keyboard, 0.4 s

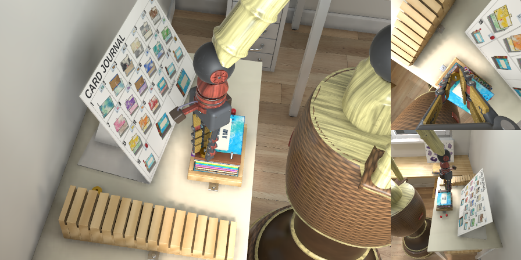R 68 976 756, 0 100 1, -55 -1 84, 21. Camera 1876, 3 77 64, 100 -5 0

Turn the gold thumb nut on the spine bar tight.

> e2 x21
